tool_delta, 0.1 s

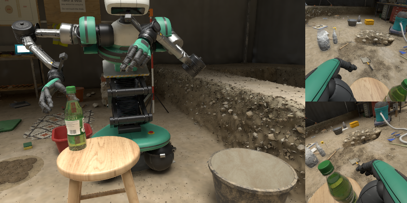R -344 179 769, 68 62 -40, -51 1 -86, 96, tips 15 -12 123, 21 104 125, 4 106 126, -12 107 121, -28 105 102. L -105 51 766, -60 78 -17, -26 2 97, 96, tips 15 12 123, 23 -102 126, 6 -106 125, -11 -40 73, -21 -37 74. Camera 795, -1 23 97, 100 3 0

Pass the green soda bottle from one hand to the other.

R500500500500500500499t500501500i501501500m501499500r500499500l499499500 L500500500t500499501i501496499m500500500r500500496l499498488
